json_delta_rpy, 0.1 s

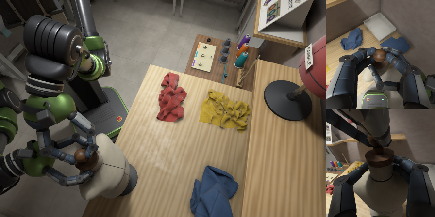R 701 1 456, 55 83 -13, 83 -55 0, 46, tips 0 -32 145, 12 30 146, -12 33 146. L 697 0 518, 70 -2 -71, -2 -100 0, 19, tips 0 19 145, 12 -18 145, -12 -17 145. Camera 863 104 926, -37 25 -89, 52 86 3

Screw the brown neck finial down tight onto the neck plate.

{"right": {"position": {"x": 0.0, "y": -0.1, "z": 0.0}, "grip": 0.25, "thumb": {"thumb_x": 0.0, "thumb_y": -8.5, "thumb_z": 3.0}, "index": {"index_x": 0.0, "index_y": 7.1, "index_z": 2.1}, "middle": {"middle_x": 0.0, "middle_y": 8.0, "middle_z": 2.0}}, "left": {"position": {"x": 0.0, "y": -0.1, "z": 0.0}, "grip": 0.04, "thumb": {"thumb_x": 0.0, "thumb_y": 9.6, "thumb_z": 5.5}, "index": {"index_x": 0.0, "index_y": -7.0, "index_z": 3.4}, "middle": {"middle_x": 0.0, "middle_y": -7.3, "middle_z": 3.4}}}
